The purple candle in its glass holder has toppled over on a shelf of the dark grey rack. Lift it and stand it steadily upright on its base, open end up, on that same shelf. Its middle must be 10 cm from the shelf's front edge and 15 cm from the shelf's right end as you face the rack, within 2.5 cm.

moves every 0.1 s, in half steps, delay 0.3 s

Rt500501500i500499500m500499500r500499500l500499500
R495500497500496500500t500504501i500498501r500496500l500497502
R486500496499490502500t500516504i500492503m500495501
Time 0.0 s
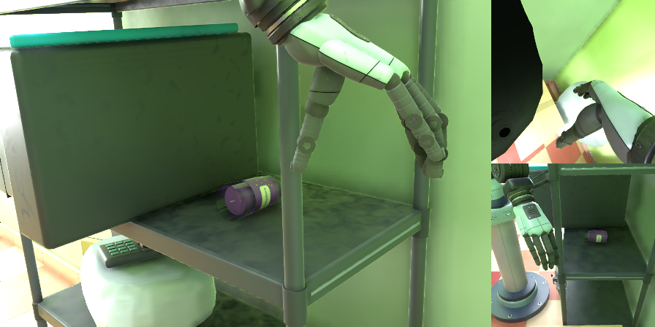C516 R527535365500600500599500484096t515488623i521606624m504606625r487607622l472604602e417433372

R473500493499482504500t500502501i500498501m500496500
R462502492497474505500
R449504487497466505500
R438504486497460505500
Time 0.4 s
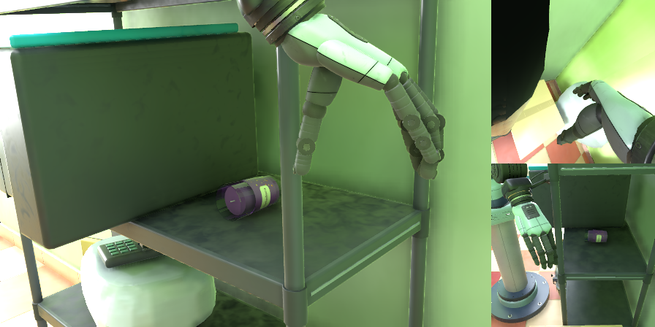C516 R525535365500600500599500486091t515496625i521601626m504603626r488603622l472602604e417433371

R428506487497454503500
R423508491496452501500
R420510496493450498500
R418512498495450495500
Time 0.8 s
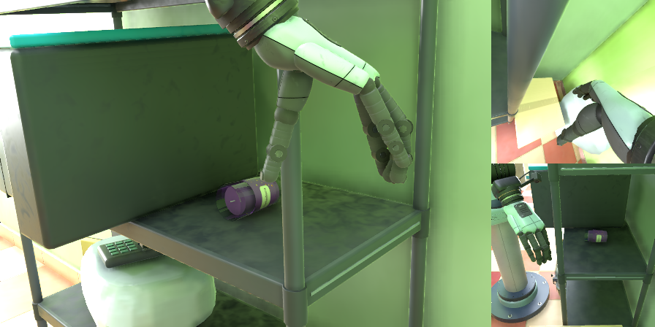C516 R517535363497600497600503505095t515492624i521602625m504602625r488603622l472601604e411433362

R420514504495450495500
R421514508494452493500
R424516517493452491500
R425516523495452489500
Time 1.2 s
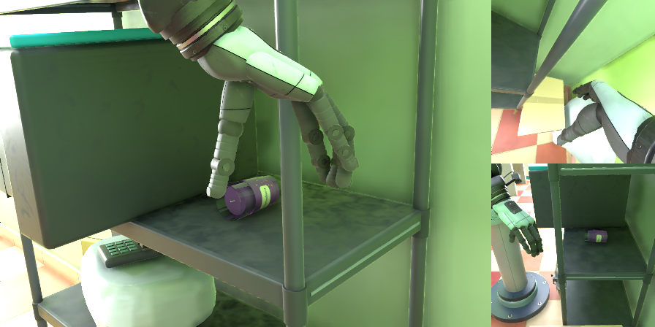C516 R504537362499600493595503532095t515492624i521602625m504602625r487603622l472601604e399435349

R430516532495452489500
R436516539495452489500
R443516549494452487500
R451516555496452485500
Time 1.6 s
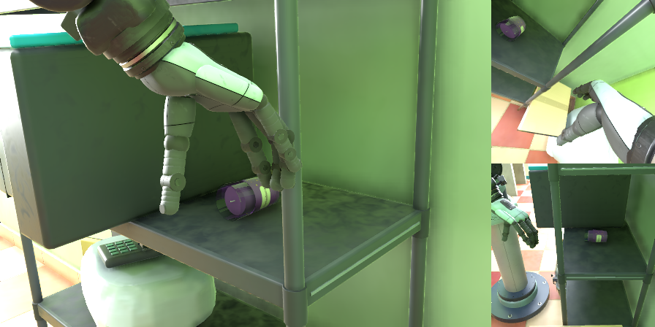C516 R492540365507599490582500557095t515492624i521602625m504602625r487603622l472601604e388439339

R460516563498452484500
R469516569498452484500
R479516574498454484500
R487514579497454482500
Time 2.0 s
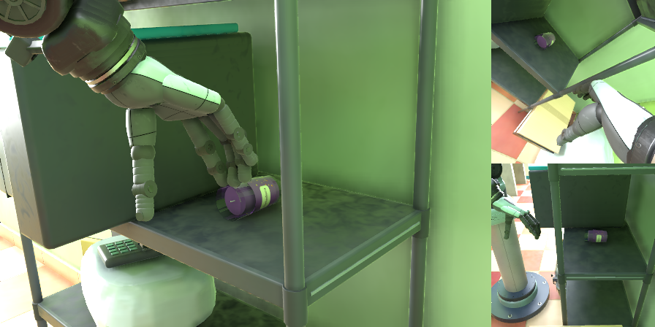C516 R483542373517598490564497577095t515492624i521602625m504602625r487603622l472601604e381445330

R494514583497454482500
R499514585497454482500
R503514586499454482500
R508514587498454480500
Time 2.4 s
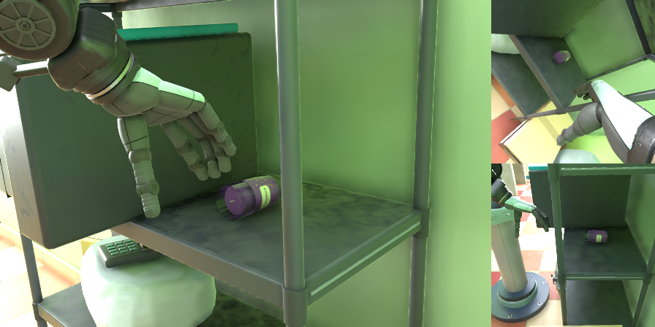C516 R480545385528596494541493591095t515492624i521602625m504602625r487603622l472601604e380453324

R509514585500454479500
R511516584500454479500e559580481
R511516582502456479500
R512516580504456478500
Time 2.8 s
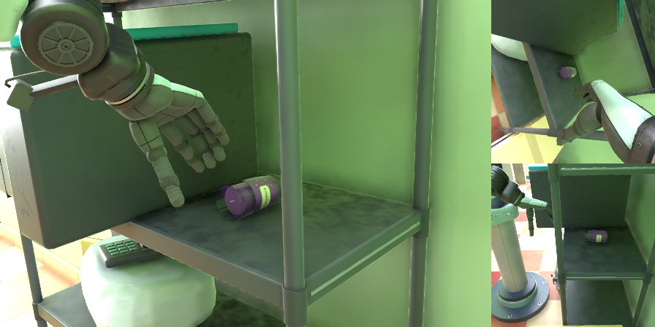C516 R482547399539592502516492598095t515492624i521602625m504602625r487603622l472601604e388462320

R509516576504456476500
R508514574506456476500
R507516571508456475500
R506516565510458476500
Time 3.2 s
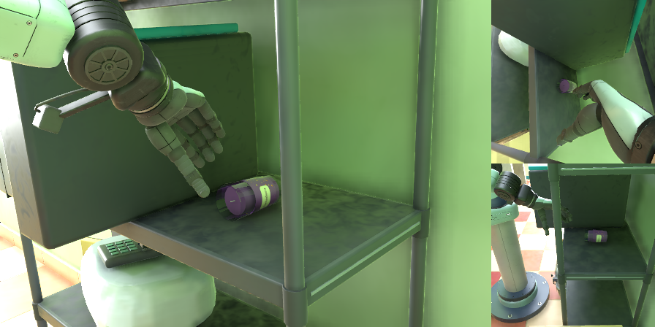C516 R484549413548587514490490599095t515492624i521602625m504602625r487603622l472601604e397475317

R505518561510458476500
R504518559509458474500
R504522557511458474500
R503522555511460474500
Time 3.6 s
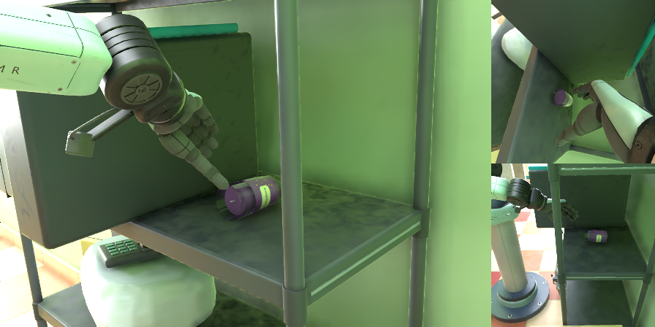C516 R485551425554579529464490593095t515492624i521602625m504602625r487603622l472601604e405490317

R501524549512464478500
R502522545511468480500
R502520537510474483500
R502516531506478486500
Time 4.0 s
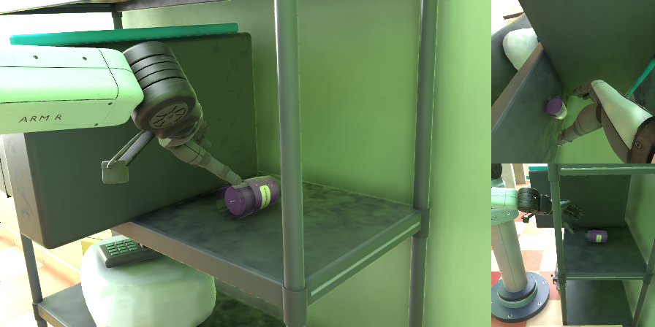C516 R486554435556569547443492581095t515492624i521602625m504602625r487603622l472601604e412507319

R502512520504486491500
R501506512503492495500
hold
hold
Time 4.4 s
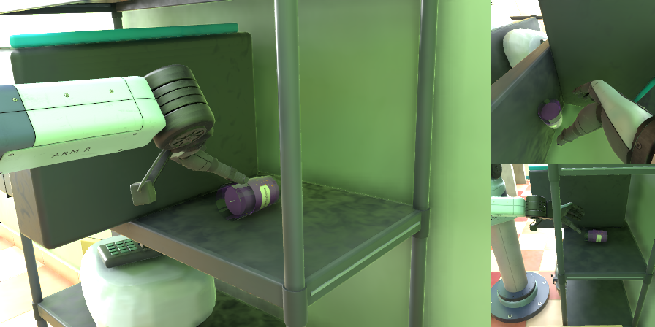C516 R487557441554561558430494572095t515492624i521602625m504602625r487603622l472601604e416519322

hold
R507510509t500503500i500497500m500498500r500497500l500498501
R514522519t500508502i500498501
R521538531t500502500m500498500
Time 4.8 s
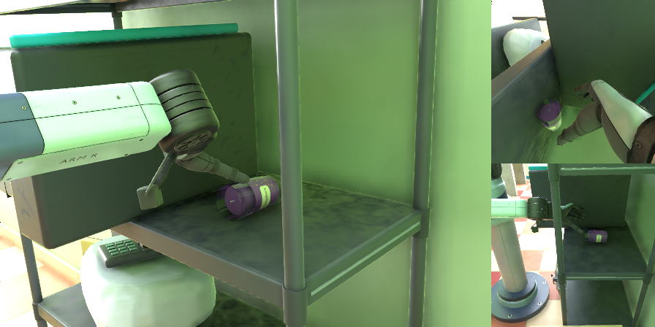C516 R487558442554559560429494570095t515492624i521602625m504602625r487603622l472601604e417521323

R527548538t500505501i500498500m500498500r500495500l500497502
R533556543502500499500t500514502i500491502m500496501
R535556544t500505499i500492499m500495500r500495500
R534552540t500503499i500493499m500495500r500495500l500496502
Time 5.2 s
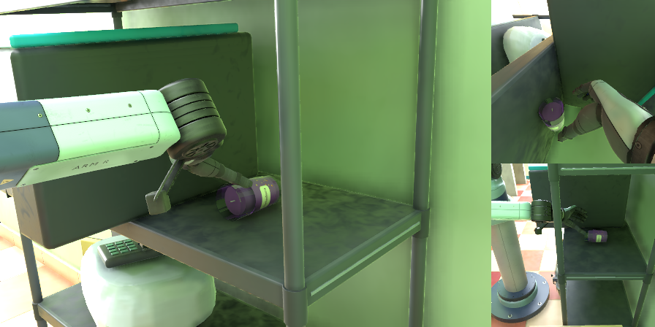C516 R489561446554559560429494570088t515497626i521600626m504600625r488600622l472599605e419523325

R528544534t500500497i500495498m500496499r500495500l500495502
R521534523t500498499m500495500r500495500
R513524517t500501499m500495500
R508514508t500505500i500497500m500498500
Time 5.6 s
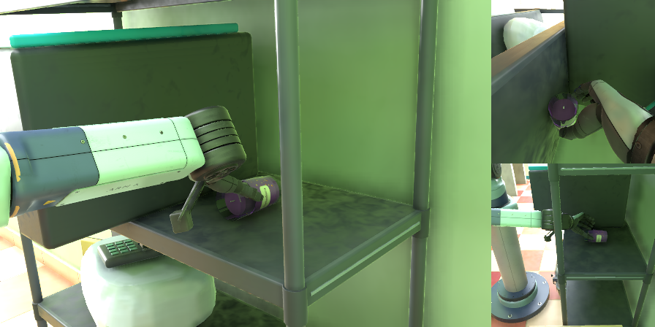C516 R494570452554559560429494570073t515504625i521590626m504594625r488593622l472594608e425528331

R504508505t500511500i500495500m500498500
Rt500499500i500501500
Rt500504500i500494500m500495500r500495500l500496500
Rt500503500m500495500
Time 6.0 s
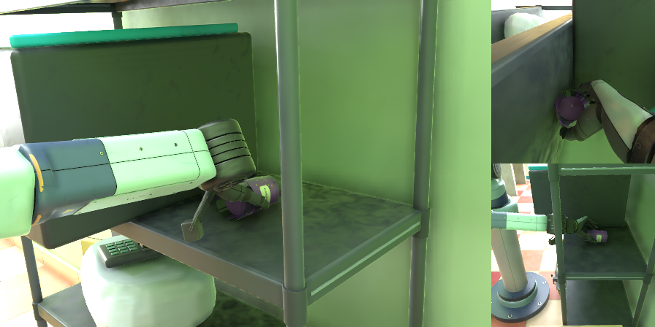C516 R497574455554559560429494570066t515507624i521586625m504590625r488589622l472590609e428531335

Rt500504500i500499500m500495500r500495500l500496500
Rt500499500m500495500r500495500l500495500
Rm500495500r500495500l500495500
Rm500495500r500495500l500495500
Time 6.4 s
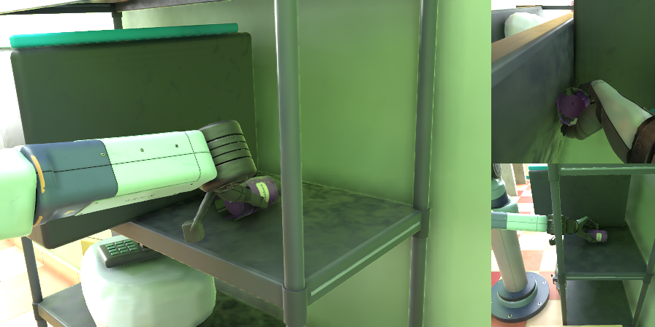C516 R497574455554559560429494570056t515512624i521581625m504585625r488585622l472586609e428531335

Rm500495500r500495500l500495500
Rt500507500i500496500m500499500r500497500l500498500
Rt501521498i500489500m500497499
Rt502533493i500483498m500493498
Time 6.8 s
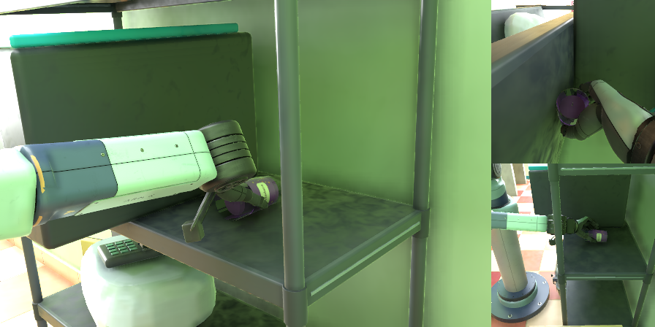C516 R497574455554559560429494570057t515510624i521584625m504580625r488579622l472580609e428531335

Rt502533492i499484498m500489497
Rt502533491i499480496m500484496r500498500l500498500
Rr500497500l500497500
hold
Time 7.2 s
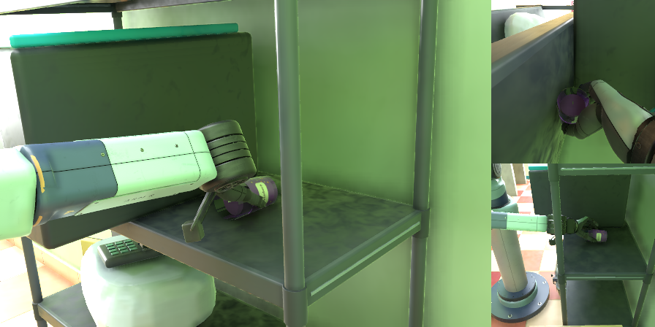C516 R497574455554559560429494570051t515516624i521581625m504582626r488577622l472578609e428531335

Rt502533491i500480497m501485497
Rr500495499
hold
R500492500500502500500
R500476500e499490496
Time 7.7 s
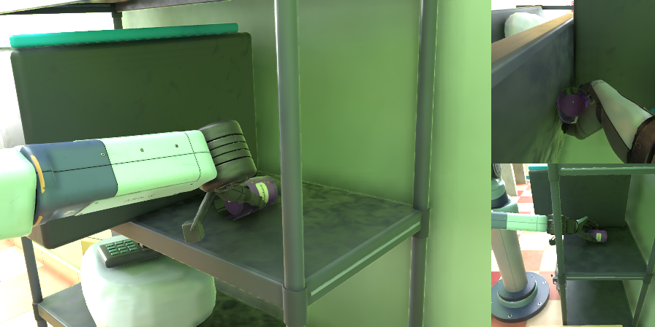C516 R497574455554559560429494570050t515515624i521580625m504581625r488575622l472576609e428531335

R498462499499506504500e499478490
R495452495501512512500
R492448492502518520500
R488448487502524529500
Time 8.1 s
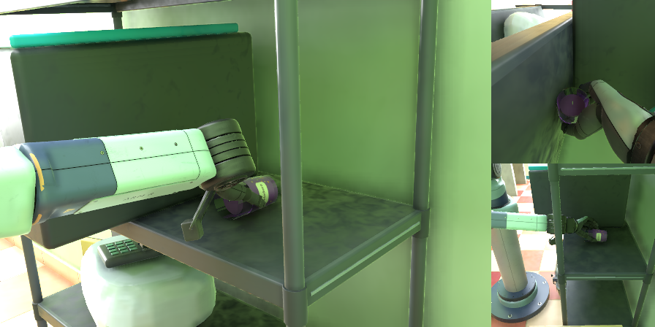C516 R497573455554559560429494570050t516515624i521580625m504580625r488573621l472576609e428531335

R487450485503528532500
R486456481502530537500t500534491
R488460480502530537500
R488466480503530539500
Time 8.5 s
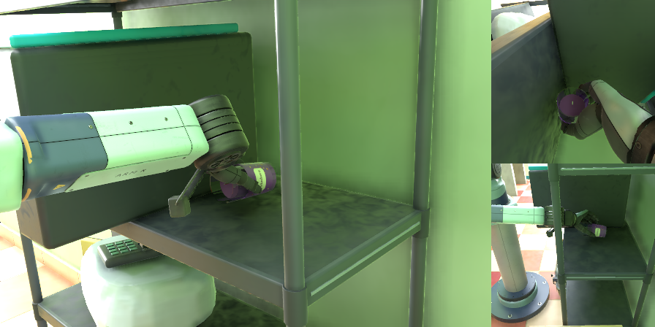C516 R496565454554563556436487576050t516515624i521580625m504580625r488573621l472576609e427524332

R492470479503530539500
R492474479503530539500
R494476479503530539500
R494480479503530539500
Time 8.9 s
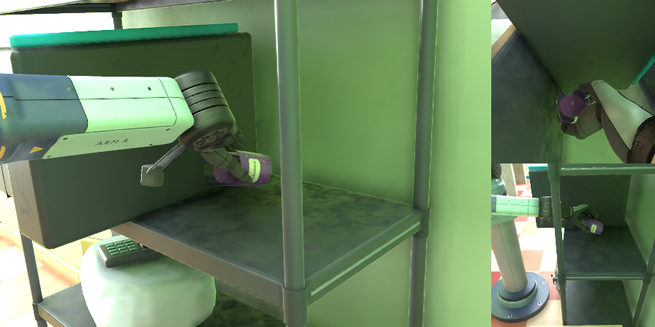C516 R494559450548573548454475585050t516515625i521580625m504580625r488573621l472576609e426513329

R496482478503530541500
R498484478503530541500
R498486480503530541500
R498486480504530538500
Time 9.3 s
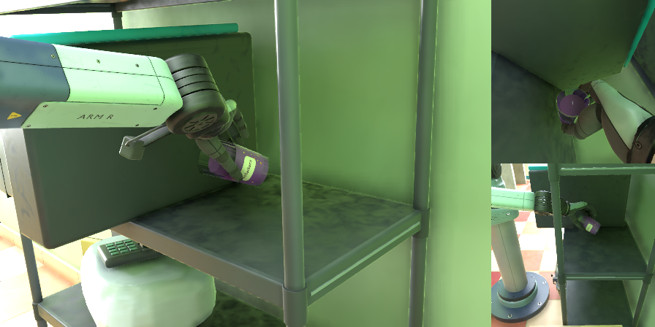C516 R492555447538582542476465591050t516515624i521580625m504580625r488573621l472576609e424503327

R500486479504530538500
R500488479503530539500
R503490481503530539500
R503492481503530539500t499534491
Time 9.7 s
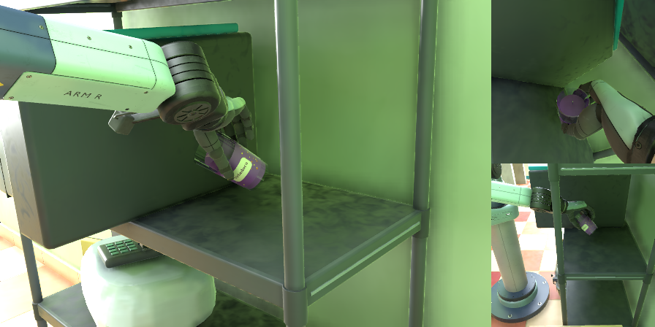C516 R491553443526589538500460592050t516515624i521580625m504580625r488573621l472576609e422494327

R505494480504530538500
R505494482504532538500
R507496481504532536500
R510498483504532536500
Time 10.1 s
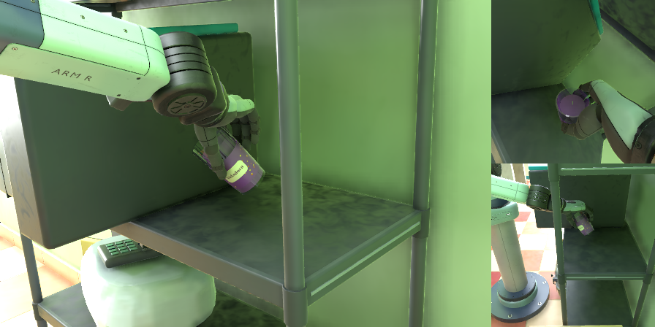C516 R491552440512592537524461589050t515515624i521580625m504580625r488573621l472576609e421486328

R512500482504532536500
R514502484504534536500
R517506485501536535500
R520508488503536534500
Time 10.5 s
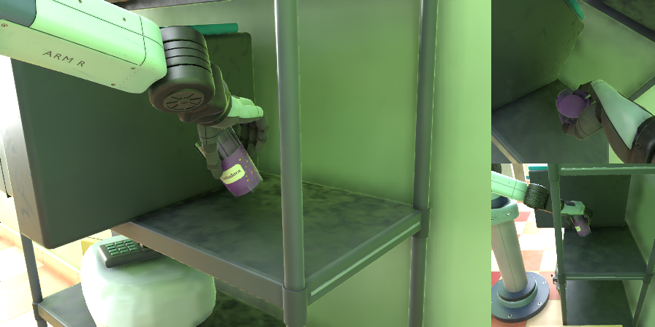C516 R491551437499592538547466582050t514515624i521580625m504580625r487574621l472576609e420478329

R522512490503536532500
R524516491502538531500t502535491
R527520492502538529500
R531526493502540529500
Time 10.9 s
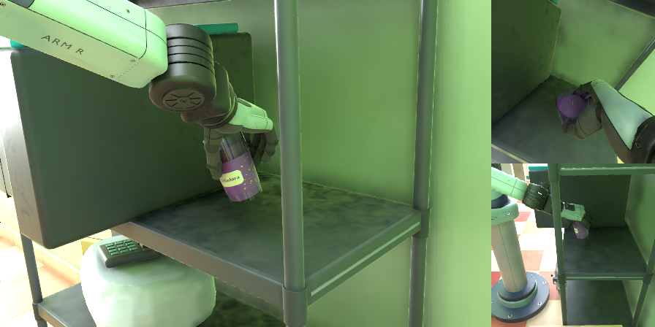C516 R493552435488590542568476570050t514515624i521580625m504580625r487574621l472576609e421471333

R532528495501538525500
R532530497500534521500
R526528497500528516500
R522526498499522513500
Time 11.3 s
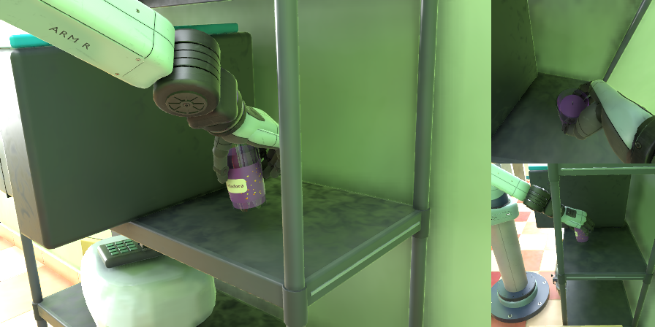C516 R497555434482587546584488553050t514515624i521580625m504580625r487574621l472576609e423466339

R514518498500516508500
R508510500
hold
hold
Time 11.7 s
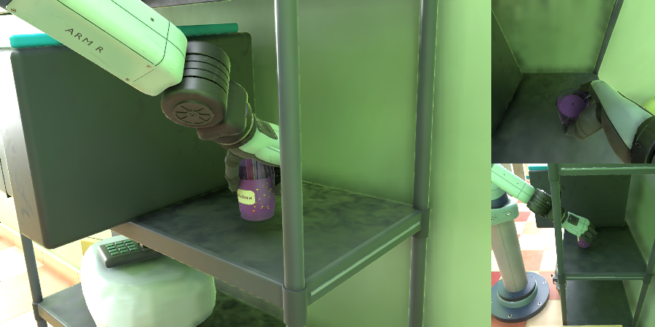C516 R502560433481585550593498538050t514515624i521580625m504580625r487574621l472576609e427463345

hold
R500500500
R500504500t503535491r501497500
R500510500
R500514500501500502500
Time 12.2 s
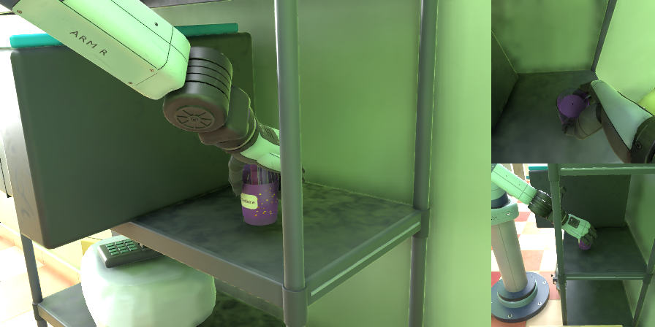C516 R503561433482584551594500534050t514515624i521580625m504580625r487574621l472576609e428463346

R500514500
R500514500
R500514500
R500516500
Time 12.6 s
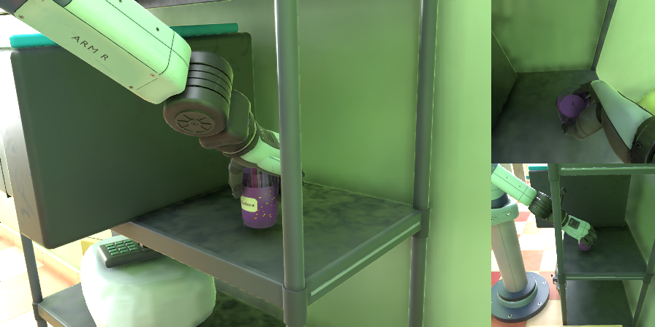C516 R503563433482584551594500534050t515515624i521580625m504580626r488574622l472576609e428464346

R500516500
R500516500
R500514500
R500498500
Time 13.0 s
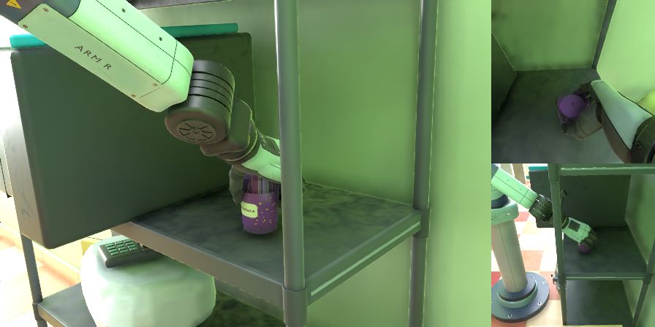C516 R503565433481584551594500534050t515515624i521580625m504580626r488574622l472576609e429466346

hold
hold
hold
hold
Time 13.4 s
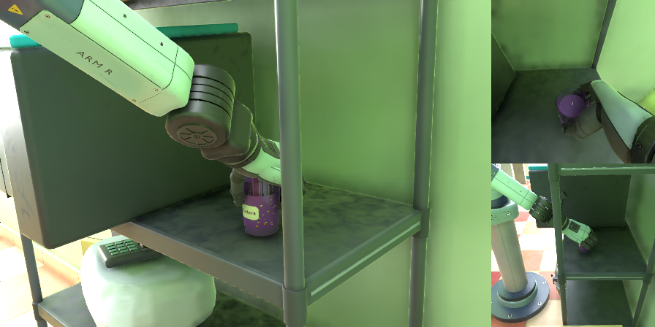C516 R503566433482584551594500534050t515515625i521580625m505580625r488574622l472576609e430467345

R499500498
Rt501522496i499489498m500491498r500498500
Rt500504500i500498500m500498500r500499500
Rt500498500i500502500m500502500r500502500l500502500
Rt500497500i500504500m500504500r500504500l500504500
Rt500491499i500508500m500508500r500508500l500510500
Rt500486499i500513500m500513500r500515500l501514499
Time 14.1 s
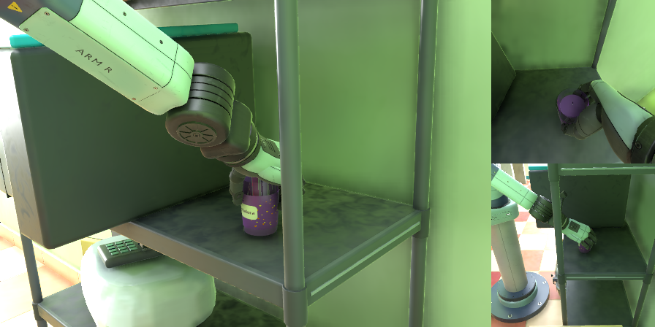C516 R503566433481584551594500534052t516514625i521580625m504580626r488574622l472576609e430466345

Rt500491500i500507500m500507500r500514500
Rt500497500
R501496498t500493500i500507500m500507499r500512499l500508497
R502482491499502498500t500491500i500508501m500510500r500511499l499510496
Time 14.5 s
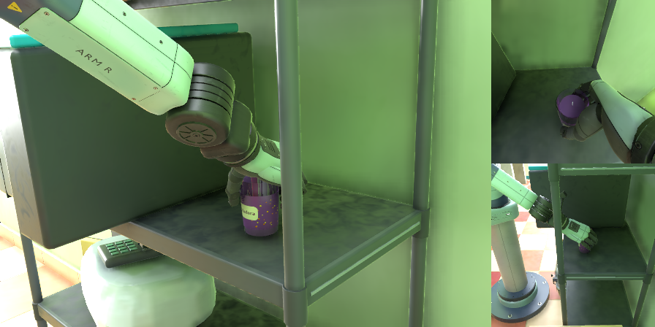C516 R503566433481584551594500534069t515505624i521589625m504589626r488582622l472586609e430466345

R501466483501502496500r500510500l499509496
R501446475500502494500i500503500m500504500
R497428468502500491500
R490410463503500489500
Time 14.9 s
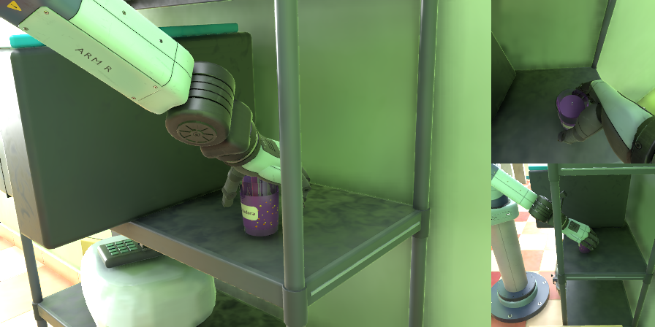C516 R503565433481584551594500534089t515495624i521599626m504598625r488598622l472597606e429466345

R481402464506498486500
R473404470508496485500
R468418476508494485500
R470432481507494488500
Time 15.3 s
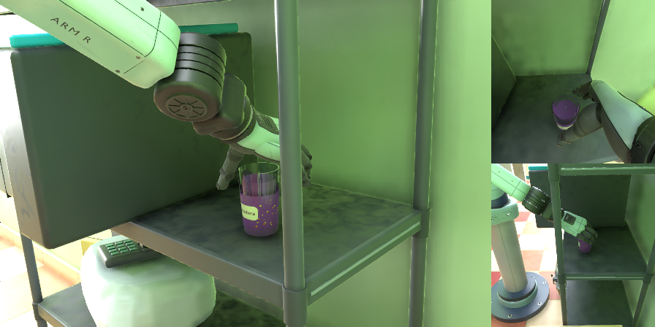C516 R503555428486585552594495533095t515491624i521601626m504602625r488603622l472602604e422460342

R475452486506494490500
R485470492
hold
hold
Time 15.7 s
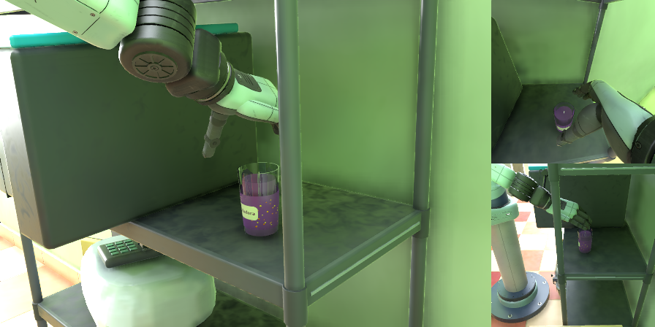C516 R498540424492583554593486535095t515491624i521601626m504602625r488603622l472602604e411456335

hold
hold
hold
hold
